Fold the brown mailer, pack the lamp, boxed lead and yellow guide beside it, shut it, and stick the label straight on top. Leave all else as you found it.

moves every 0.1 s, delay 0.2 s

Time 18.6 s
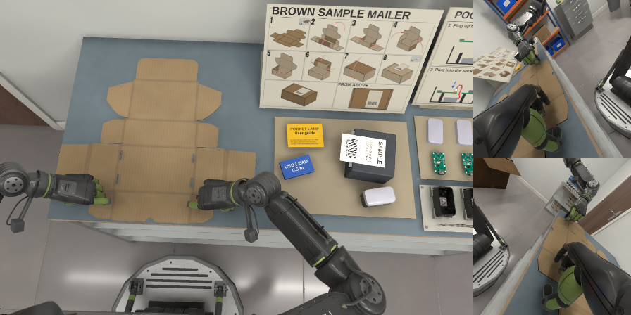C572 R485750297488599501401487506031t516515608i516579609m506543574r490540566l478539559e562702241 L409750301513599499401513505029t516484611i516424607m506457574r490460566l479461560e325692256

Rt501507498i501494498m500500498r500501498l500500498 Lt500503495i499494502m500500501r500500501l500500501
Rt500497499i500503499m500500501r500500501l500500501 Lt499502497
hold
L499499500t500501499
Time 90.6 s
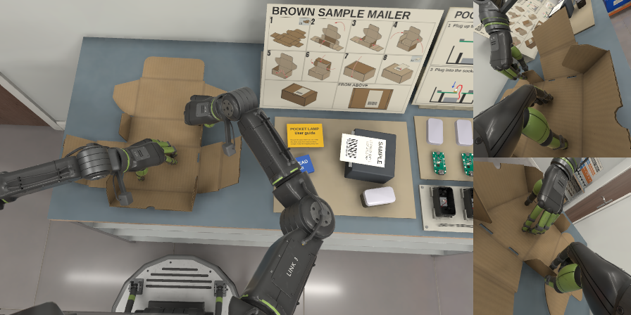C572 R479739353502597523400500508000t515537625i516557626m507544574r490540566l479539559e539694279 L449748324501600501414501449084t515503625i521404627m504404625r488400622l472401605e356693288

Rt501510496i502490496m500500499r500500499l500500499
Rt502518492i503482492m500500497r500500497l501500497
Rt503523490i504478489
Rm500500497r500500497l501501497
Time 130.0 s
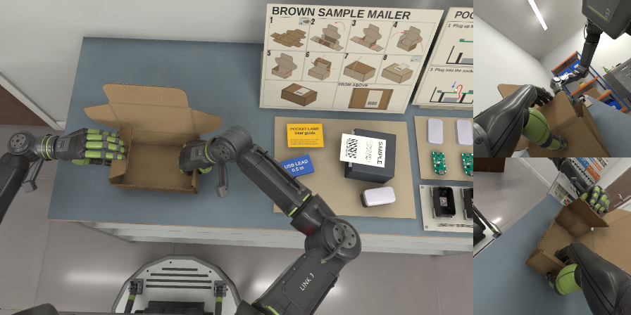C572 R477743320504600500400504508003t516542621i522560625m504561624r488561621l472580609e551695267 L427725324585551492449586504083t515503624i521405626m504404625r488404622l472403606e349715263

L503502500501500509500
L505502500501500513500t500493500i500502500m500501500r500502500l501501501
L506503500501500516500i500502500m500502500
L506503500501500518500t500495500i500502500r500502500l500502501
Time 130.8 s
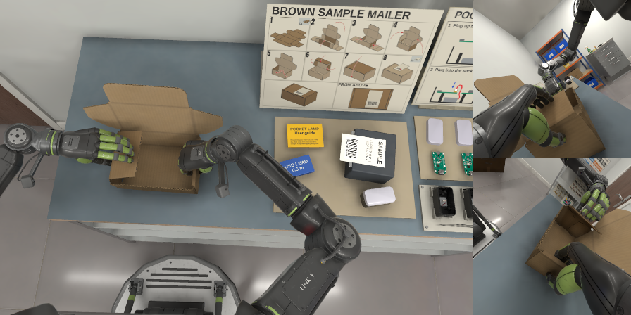C572 R477743320504600500400504508003t516542621i522560625m504561624r488561621l472580609e551695267 L429728324563577494423564506071t515494625i521409626m504408625r488411622l472410609e344707267

L506503500501500518500i500503500r500503500l500502500
L507503500502500518500t500495500i500503500m500503500l500502500
L507503500502500519500t500495500i500503500m500503500r500503500l500503500
L506503500501500517500t500494500m500503500
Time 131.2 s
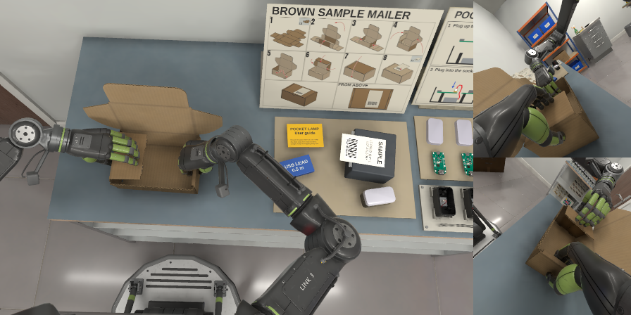C572 R477743320504600500400504508003t516542621i522560625m504561624r488561621l472580609e551695267 L430730324539592496409540508064t515491625i521413626m504411625r488415622l473413609e342700273

L504502500500500510500t500493500i500503500m500503500r500503500l500502500
L502500500500500504500t500492499i500503500m500503500
Lt500491499i500503500m500503500l500501500
Lt500489499i500504500m500504500r500502500l500502500
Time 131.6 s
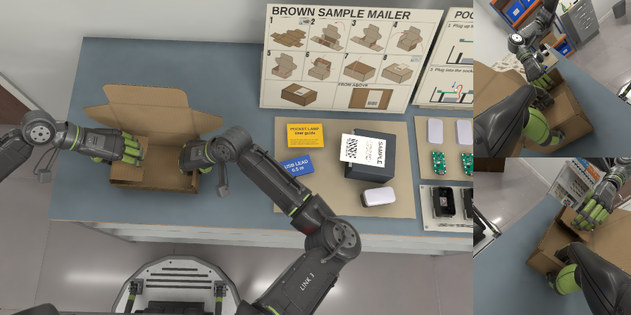C572 R477743320504600500400504508003t516542621i522560625m504561624r488561621l472580609e551695267 L431732324517598498402517508060t515490625i521416626m504415625r488418622l473416609e345695279

Lm500504500r500503500l500503500
Lt500493500i500502500
Lt500495500m500502500
L502502500500500501500t500492500i500501500m500502500
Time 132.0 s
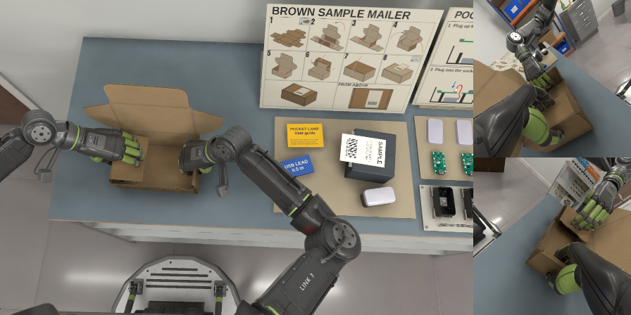C572 R477743320504600500400504508004t516542621i522560625m504561624r488561621l472580609e551695267 L431732324516599498402516508055t515488624i521419626m504417625r488421622l473419609e345694280

L501508500500501505500t501482498i500506499m500504499
L500513500501501509500t501481497i500506499m500504499
L500514500501500508500t501479496i500509499m500507499r500504500l500504500
L501511499500500504500t501480497i500510499m500507500r500505500l500505500
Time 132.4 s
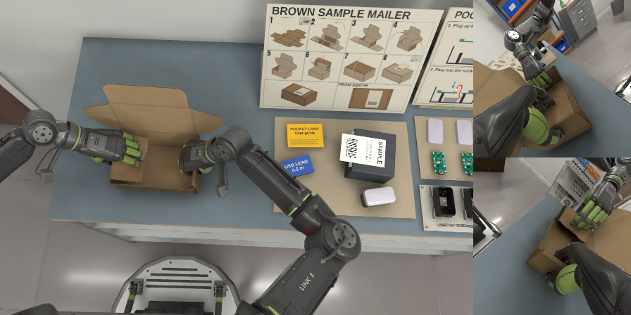C572 R477743320504600500400504508003t516542621i522560625m504561624r488561621l472580609e551695267 L430733324513599499401513509052t515487625i521421625m504419625r488422622l473420609e346694280

L500509499500500503500t501481497i500511499m500507500r500505500l500505500
L501508499500501503500t502480496i500510498m500506499r500504500l500504500
L501508499499501502500t502479495i500510498m500506499r500505500l500505500
L501508499499500502500t502478494i500509498m500505499r500505500l500505500
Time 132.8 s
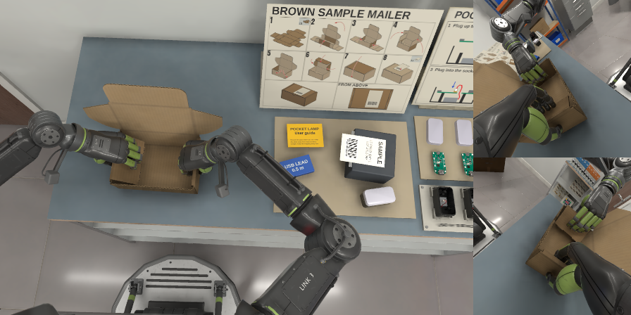C572 R477743320504600500400504508003t516542621i522560625m504561624r488561621l472580609e551695267 L428737324503600500400503508035t515477623i521429625m504427625r488426622l472425609e347693281

L502507498500500502500t502478494i499509498m500505499
L502507498500501503500t502479494i499509498m500504500r500503500l500503500
L502508499499501503500t502478494m500504500
L501508499499500502500t503477493i500511497m500505499r500503500l500503500
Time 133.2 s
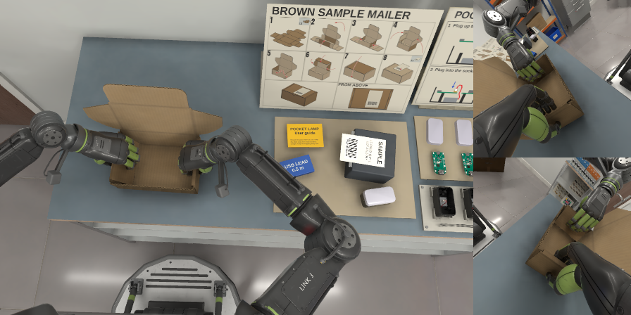C572 R477743320504600500400504508003t516542621i522560625m504561624r488561621l472580609e551695267 L427739324499600501400499508023t515472623i521434624m504433623r488432622l472430609e347693282

L500508499t503476492i500511497m500505499
L500508499t503476491i500512496m500506498r500503500l500503500
L499508499t503477492m500506498
L499509499r500505498
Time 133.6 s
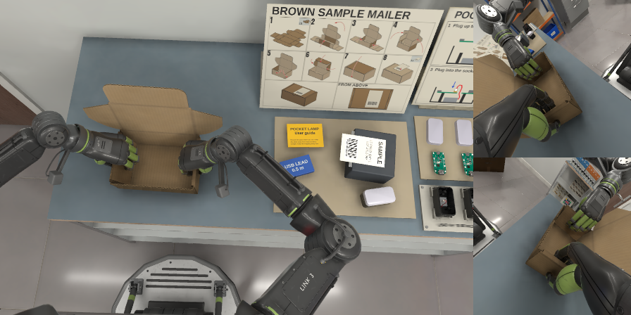C572 R477743320504600500400504508003t516542621i522560625m504561624r488561621l472580609e551695267 L426740324495600501400495508017t515468622i521436624m504435624r488435622l472433609e347693282

L499508499t502480493r500506498
L499507499m501505498
L499507499t502480493i499513497m501507498r500504499l500502500
L498506499
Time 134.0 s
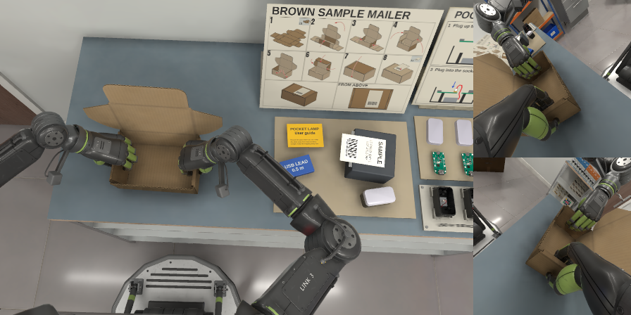C572 R477743320504600500400504508003t516542621i522560625m504561624r488561621l472580609e551695267 L425741324495600501400495508012t515464622i521438623m504437623r488437621l472435609e347693282

L498506499
L498506499t503481493i500513496m500508498r501504499l500502500
L497506499
L497505499i500514495m500508497r501504498l500502500
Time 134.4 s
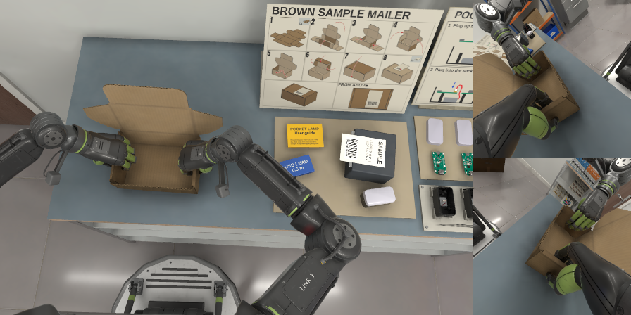C572 R477743320504600500400504508003t516542621i522560625m504561624r488561621l472580609e551695267 L425741324495600501400495509008t515462621i520439624m505439623r487438621l472437609e346693281

Lt502483494m500509497r500505498l501502500
hold
hold
L498505499i499515495m501510496l500502500
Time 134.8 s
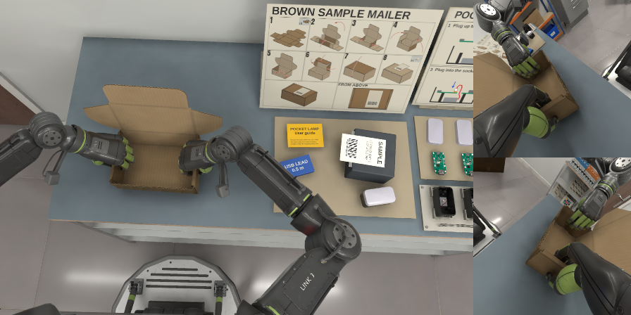C572 R477743320504600500400504508003t516542621i522560625m504561624r488561621l472580609e551695267 L424741324496600500400496509005t516460621i521440624m504440624r488440621l472439609e346693281

hold
Lt503482493i499515494
Lm500510495l501503499
hold
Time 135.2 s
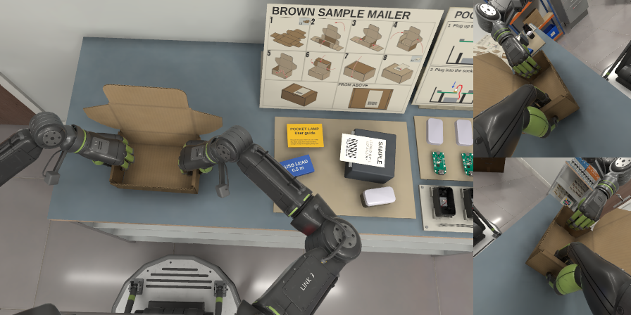C572 R477743320504600500400504508003t516542621i522560625m504561624r488561621l472580609e551695267 L424741324496600500400496509004t515460622i520441624m505441624r488440621l472441610e346693281

L498505499500500501500t503479491i500516493m500511495l501502499
Lt503476489i500517492
L497505499i499518492m500512494
L497507499t503475488r501504499
L498510499t504475489m501512494
L498512499
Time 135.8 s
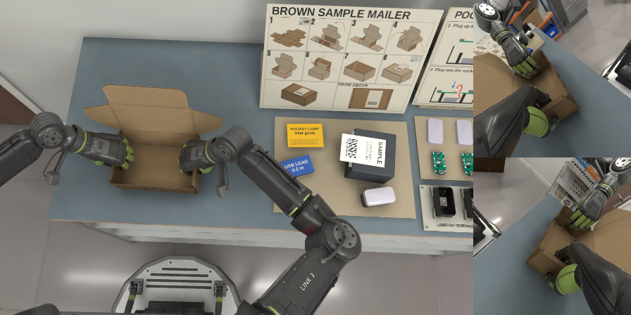C572 R477743320504600500400504508003t516542621i522560625m504561624r488561621l472580609e551695267 L424741324495600501401495509003t515460622i521442624m504441624r488441621l473442609e346693281

L498514499
L498515499t504471485i501516494m500508498r500503499l500501500
L498517499
hold
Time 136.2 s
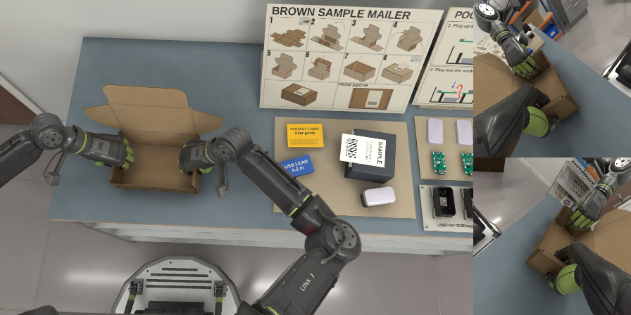C572 R477743320504600501400504508003t516542621i522560625m504561624r488561621l472580609e551695268 L424742324496600502401495509003t515461622i519443624m504442623r488442621l473442609e346693281

L498517499498500501500
hold
hold
L499517498498500505500
L500516498498500509500t504472486i498514494m501507497l500501500e507498506
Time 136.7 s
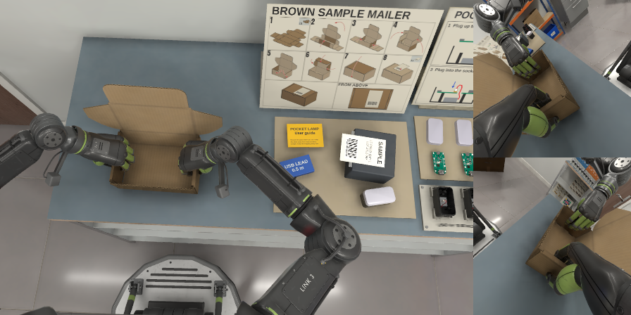C572 R477743320504600501400504509003t516542621i522560625m504561624r488561621l472580609e551695268 L424742325496600502400496509003t516461622i522443624m504442624r488442621l473442609e346694281

L501516498499500511500e508496508
L501516498499500511500
L501516498499500510500t503472486i499513495m500506498r500501500l500501500
L500515498499500509500
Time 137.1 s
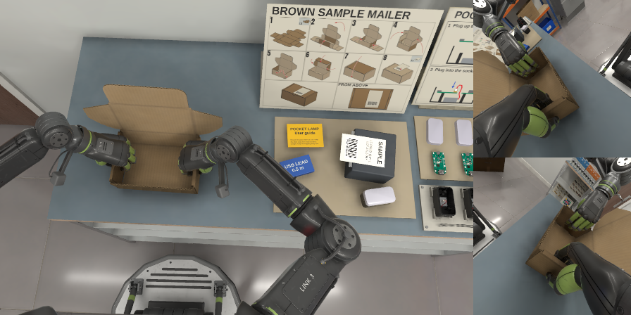C572 R477743320504600501400504509003t516542621i522560625m504561624r488561621l472580609e551695268 L425742325487599502401487509003t516462623i521444623m504443623r488443620l473443609e349691284

L499515498499500507500
Li499511496r500501500
Lt503471486
Lm500504499r500501500
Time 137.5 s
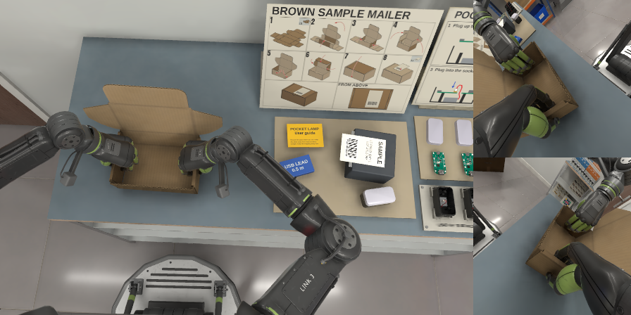C572 R477743320504600501400504509003t516542621i522560625m504561624r488562621l472580609e551695268 L425742324475597504403475508004t516463623i522445623m504444623r488443620l473444609e352690287

Lt503473488i499509497
L498514499t502478491i499506498m500502500l500499500
L499514499t502481493i499505499m500501500
L499513498t501484494i499503499r500500501
L500510498t501485495m500500501
Lt501487496i500503499
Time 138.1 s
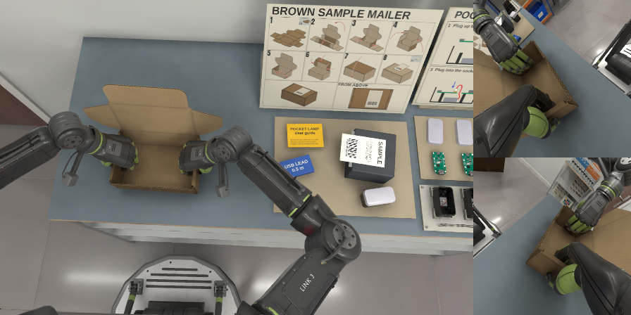C572 R477743320504600501400504509003t516542621i522560625m504561624r488561621l472580609e551695268 L425743324474597503404474508005t516464623i521445623m504444623r488444620l473443609e353690287

Li500502499r500501500
L500507499t502488496i500501500
hold
hold
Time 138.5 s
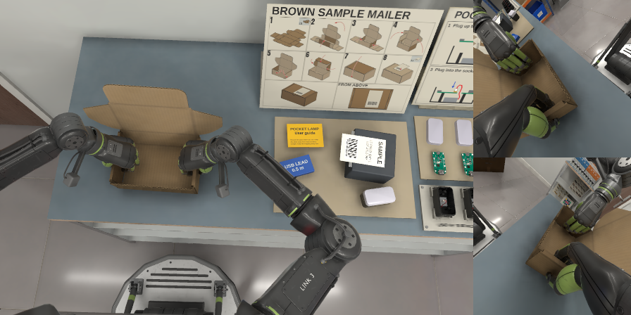C572 R477743320504600500400504508003t516542621i522560625m504561624r488561621l472580609e551695267 L425744324474597503404474508006t515464623i521444623m504443624r488444621l473443609e353690287

Lt501489497
hold
Lt501490497
Rt502519491i498486495m500494498r500498500l500499500
Rt501507498i499495499m500498500r500499500l500499500
Rt500499500i500501500m500501500r500501500l500501500
Rt500497500i501503500m500503500r500503500l500504500
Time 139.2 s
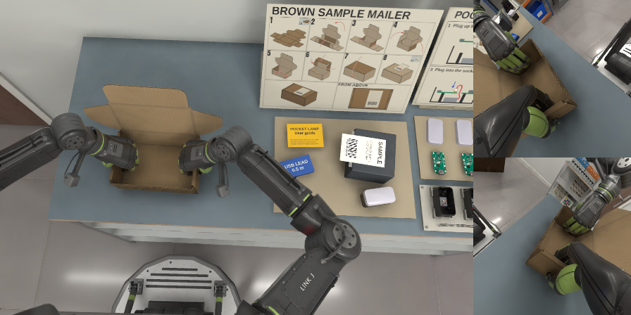C572 R477743320504600500400504508004t516542621i522560625m504561624r488562621l472580609e551695267 L425745324474597503404474508006t515464623i521444624m504443624r488444621l473443609e353690287

Rt500495500i501504500m500505500r500505500l500506500
Rt499478503i500517500m500516501r500513500l500515497
Rt499474503i500523499m500524500r500519500l500514496
Rt499478502i498517499m500515500r500514501l500507498
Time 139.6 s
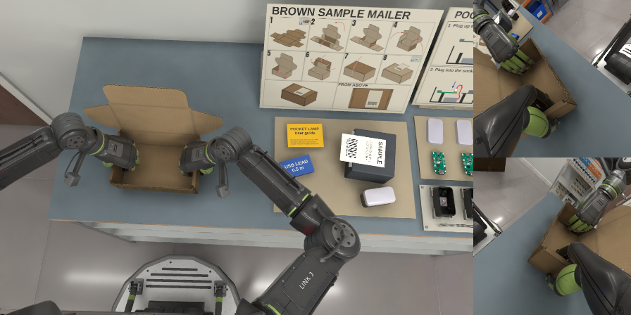C572 R477746320505600499400505508011t516539621i523565625m504565624r488565621l472584610e551696267 L425745325474597503404474508006t516464624i521444624m504443624r488444621l473443609e353691287

Rt500488501i498506500m500505500r499508500l500499500 Lm500501499
Ri499499501l500495502 Lr500501499
Rl501493502
Rt500499500l501493502
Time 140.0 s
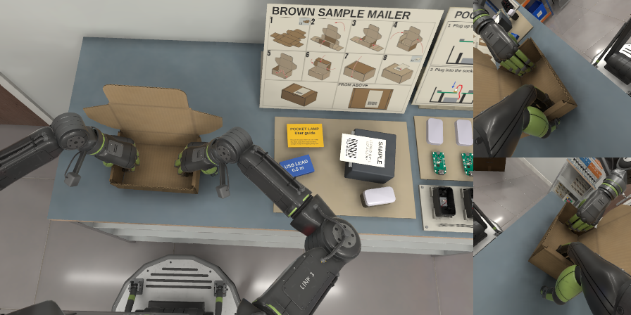C572 R477746320505600499401505509057t515513624i521586625m504585625r488583622l472595607e551696267 L425745324474596503404474508006t516464624i521444624m504443624r488444621l473443609e353690287

Ri500499500
R500498499
R500497499 Lr499500500
R500496500
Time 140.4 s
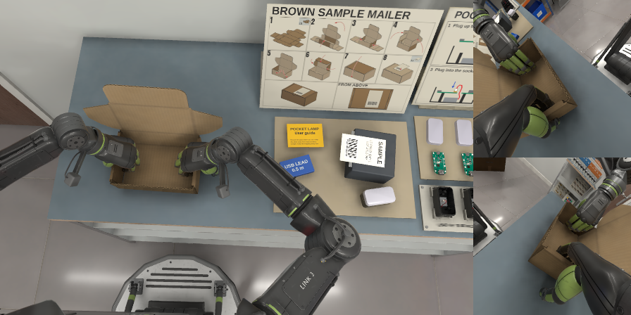C572 R477746320505600499401505509058t515511624i521584626m504584625r487584621l473587609e551696267 L425745324474596503404474508006t515464623i521444624m504443624r488444621l473443609e353690287

R499495500
R497490500 Lr501501500
R496483499
R497472499500500502500
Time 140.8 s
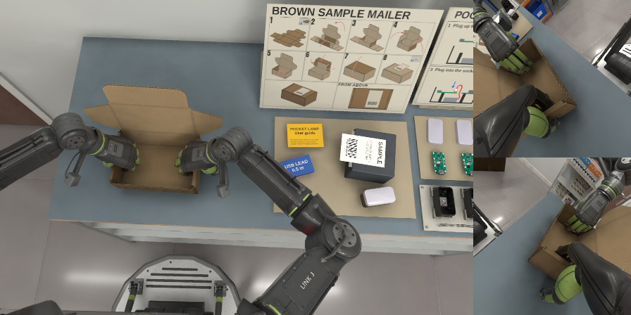C572 R477745320505600499401506509058t515510624i521583626m504584625r487584621l473587609e551695267 L425745324474596503404474508006t515464623i521444624m504443624r487443621l473443609e353690287

R499462499501501503500 L500502498499500499500
R498462496502503504500 L499502498499500496500
R495468491503506506500 L499502498499500494500
R493480487505513507500 L498502498499500493500
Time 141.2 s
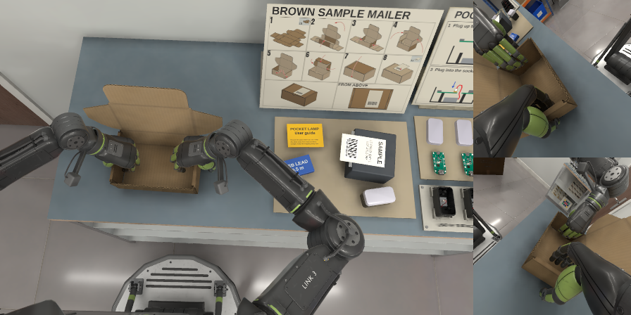C572 R476733320503600500400503509058t515510624i521583626m504584625r487584621l473587609e552692269 L425745324474597502404474508006t515464623i521444624m504443624r488444621l473443609e353691287

R492491484507520507500 L498502498499500492500
R491496482508522508500 L498502498499500492500
R488498480509522508500 L498502498499500492500
R486500480509522508500 L498502498499500492500
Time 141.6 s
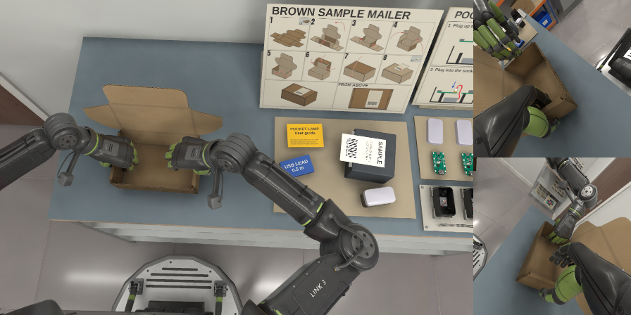C572 R473724315494600508404492528058t515510624i521583626m504584625r487584621l473586609e558691262 L425745324484599501402484509006t515464623i521443624m504443624r488443621l473443609e349692284

R484500482509522509500 L498502499499500493500r500502499
R483501484509522509500 L499502499499500495500t501491498
R482503486509522508500 Li500503499m500502499
R481504489509523508500
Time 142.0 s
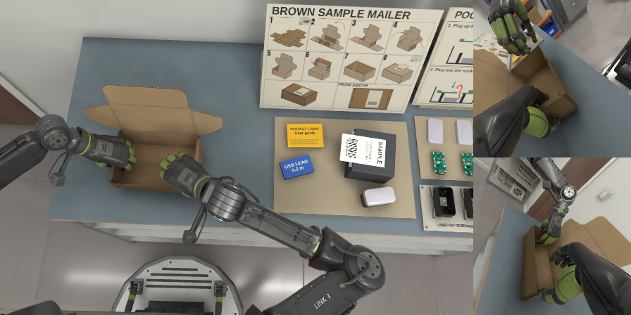C572 R467724308487596525421475556058t515510624i521583626m504584625r487584621l473586609e561697252 L425745324495600500401495509006t515463623i521443624m504442624r488443621l473443609e347694281

R479505491509523508500
R478506492509523508500
R477508494509523507500e447542473
R476509495509522507500
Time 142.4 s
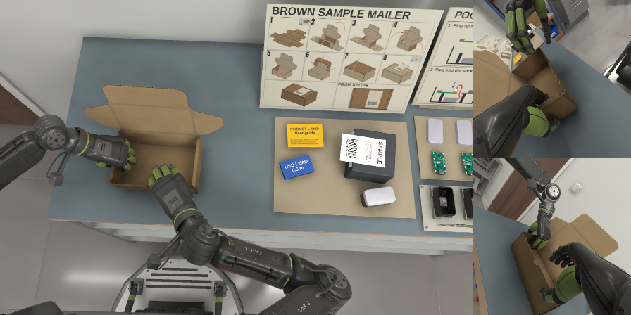C572 R459725303486590541448458575058t515510624i521583626m504584625r487584621l473586609e547718243 L425745324497600500400497509006t515463624i521443624m504443624r488443621l473443609e346694281

R475508496509521507500
R474506498508519506500
R471505501506515505500
R468504504503508502500e457507501
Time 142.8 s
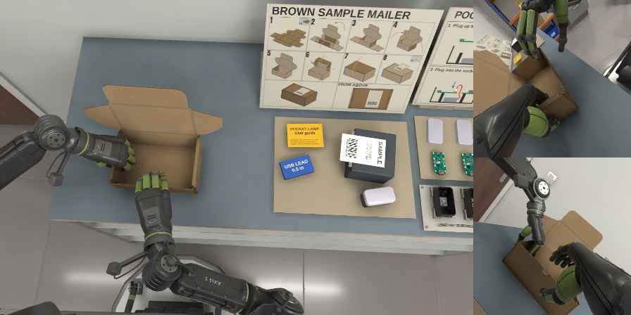C572 R449728302492582556482443580058t515510624i521583626m504584625r487584621l473586609e523733230 L425745324497600500400497509005t515463624i521443624m504443624r488443621l473443609e347694281

R466502507e464503510
R465501508501500500500e466500511
R467501507e469499510
R480500504
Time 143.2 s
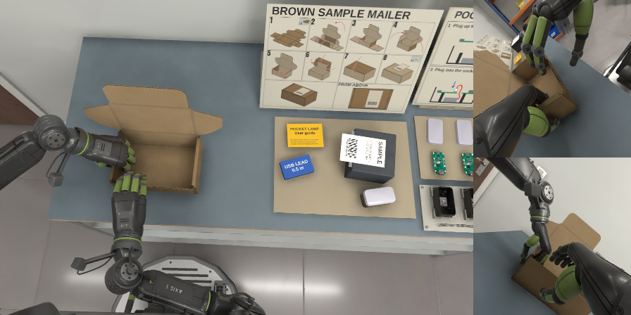C572 R435730304497579561496439579058t515510624i521583626m504584625r487584621l473586609e503737229 L425745324497600500400497509005t515463624i521443624m504442624r488443621l473443609e347694281

R495499501500500500500
hold
hold
hold
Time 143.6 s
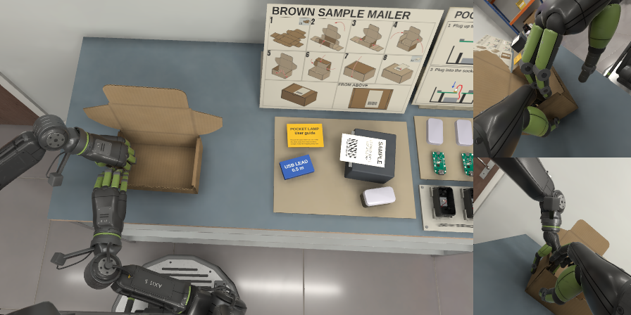C572 R425730307497579562496438579058t515510624i521583626m504584625r487584621l473586609e495737232 L425745324497600500400497509005t515463624i521443624m504442624r488443621l473443609e347694281

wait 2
R501499498 Lt502492497
hold
Li500504499
hold
